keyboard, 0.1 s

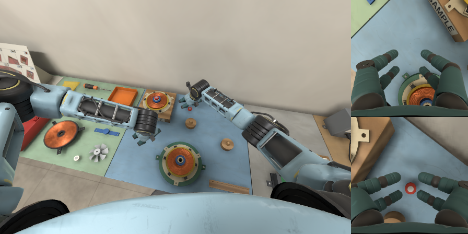R 81 629 508, -15 92 36, 92 0 40, 25, tips 19 -20 109, 19 21 109, -19 20 109, -19 -20 109. L -133 554 256, -19 95 24, 78 0 62, 39, tips 19 28 131, 19 -28 131, -19 -28 131, -19 28 131. Base. Head -4 57. Camera 673, 0 84 54, 100 0 0

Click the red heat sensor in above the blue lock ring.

L> a1 f1 x1
